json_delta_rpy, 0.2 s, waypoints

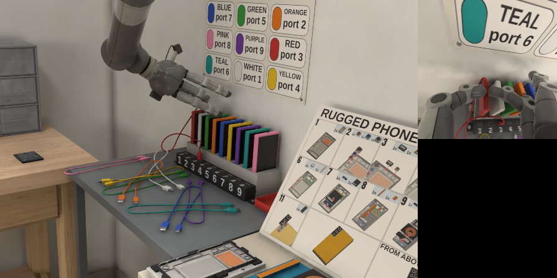R 838 -53 188, 75 -41 -52, -40 -91 15, 4, tips 0 -15 158, 30 95 177, 0 12 161, -30 95 176. Base. Camera -263 -810 473, 80 53 -29, 56 -83 4

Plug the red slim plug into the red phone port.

{"arm": {"position": {"x": 0.5, "y": -0.5, "z": -1.2}, "grip": 0.00, "thumb": {"thumb_x": 0.0, "thumb_y": 15.0, "thumb_z": -10.0}, "index": {"index_x": 0.0, "index_y": -0.1, "index_z": 0.1}, "middle": {"middle_x": 0.0, "middle_y": -23.0, "middle_z": -14.0}, "ring": {"ring_x": 0.0, "ring_y": 0.0, "ring_z": 0.2}}, "base": {"forward": 0.2, "left": 0.0, "turn_left": 0.0}}
